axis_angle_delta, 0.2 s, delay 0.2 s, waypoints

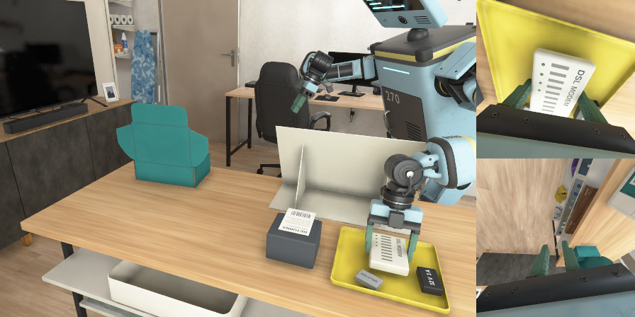R 496 -109 1032, 45 -3 -89, 6 100 0, 26. L 448 571 830, 10 17 -98, -88 48 0, 85. Base. Camera 916 1198 1350, -13 -92 -37, -99 14 1

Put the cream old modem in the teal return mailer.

right position: 0.0 0.0 0.0; rotation: 0.68 -0.69 0.26 0.3
left position: 0.0 0.0 8.7; rotation: 0.92 0.31 0.25 0.4; gripper: 7.1
base: 0.0 0.0 0.0
